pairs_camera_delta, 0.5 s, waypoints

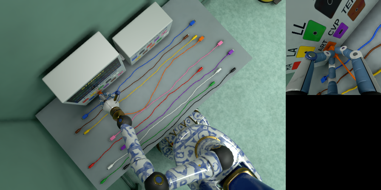R -227 5 1216, -55 -52 66, 45 48 75, 6, tips 0 -4 141, 13 4 146, -15 3 146. Base. Camera 1274, 0 -8 -100

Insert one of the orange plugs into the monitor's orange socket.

position x=-2 y=-4 z=+1 rotation rx=+1.8 ry=+1.6 rz=-1.3 grip=-6 thumb thumb_x=+0 thumb_y=+6 thumb_z=-3 index index_x=-24 index_y=-8 index_z=-14 middle middle_x=+26 middle_y=-10 middle_z=-15 | base forward=+0 left=+0 turn_left=+0.0
